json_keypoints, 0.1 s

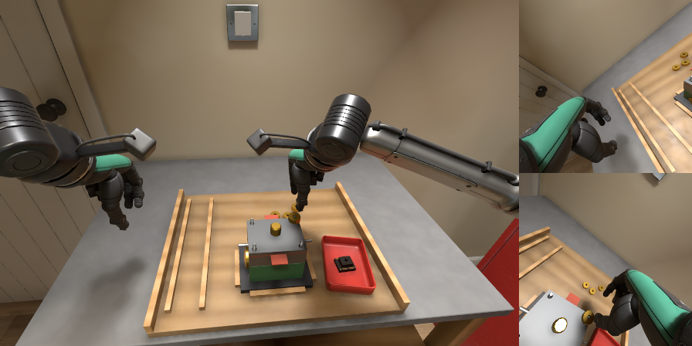R 533 -119 158, 0 0 -100, 100 0 0, 20, tips 15 22 124, 15 71 125, 6 44 74, -9 40 66, -21 39 59. L 483 181 186, 0 0 -100, -100 -1 0, 35, tips 15 -22 125, 24 -72 126, 7 -72 126, -10 -41 66, -21 -39 59. Base. Camera 151 -8 484, 82 -8 -57, -9 -100 1
{"right": {"points": [533.6, -119.8, 278.5, 513.1, -119.4, 158.5, 553.5, -119.3, 158.4], "thumb": [14.8, 22.2, 124.4], "index": [15.1, 71.2, 125.1], "middle": [6.2, 43.8, 74.0], "ring": [-9.5, 40.4, 66.2], "little": [-21.1, 39.0, 59.3]}, "left": {"points": [483.0, 181.6, 306.0, 455.4, 181.1, 186.0, 510.4, 181.7, 186.0], "thumb": [14.7, -22.0, 124.5], "index": [23.5, -72.0, 125.6], "middle": [6.5, -71.9, 125.6], "ring": [-10.0, -40.6, 66.2], "little": [-21.2, -39.5, 59.2]}, "base": [0.0, 0.0, 0.000]}

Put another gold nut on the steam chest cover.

{"right": {"points": [574.3, -132.5, 257.4, 553.7, -132.0, 137.4, 594.5, -131.9, 137.3], "thumb": [15.0, 21.6, 124.3], "index": [14.9, 71.7, 125.1], "middle": [5.8, 43.5, 73.7], "ring": [-9.5, 40.4, 66.4], "little": [-21.0, 39.6, 58.5]}, "left": {"points": [483.6, 181.4, 305.7, 455.8, 180.9, 185.7, 510.9, 181.5, 185.7], "thumb": [14.8, -22.4, 124.5], "index": [23.5, -71.9, 125.6], "middle": [6.6, -71.8, 125.6], "ring": [-10.0, -40.6, 66.4], "little": [-21.2, -39.5, 58.6]}, "base": [0.1, 0.1, 0.000]}
